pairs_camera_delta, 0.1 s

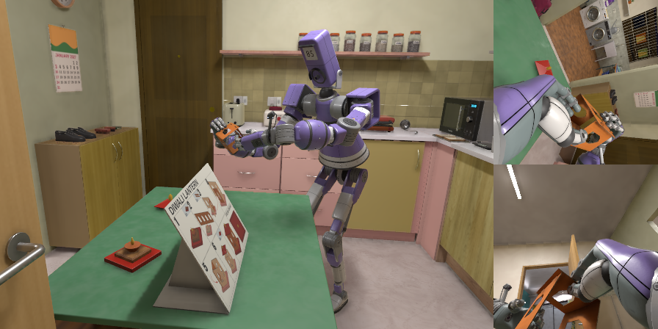R -102 -168 1463, 31 25 -92, -45 -81 -38, 0, tips 15 39 124, 21 50 125, 5 50 125, -12 47 122. L -16 -122 1337, -32 -29 90, 83 -54 12, 33, tips 15 -23 124, 21 -71 125, 4 -71 125, -12 -71 122. Base. Camera 1303, 2 -97 -25

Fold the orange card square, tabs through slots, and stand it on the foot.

R: position x=+0 y=+0 z=+0 thumb thumb_x=+1 thumb_y=+26 thumb_z=-11 index index_x=-2 index_y=-21 index_z=-12 middle middle_x=+0 middle_y=-1 middle_z=-1 ring ring_x=+1 ring_y=-5 ring_z=-3 | L: position x=+0 y=+0 z=+0 grip=-1 thumb thumb_x=+0 thumb_y=-1 thumb_z=+0 index index_x=+0 index_y=+0 index_z=+0 middle middle_x=+0 middle_y=+0 middle_z=+0 ring ring_x=+0 ring_y=+0 ring_z=+0 | base forward=+6 left=-27 turn_left=+1.3
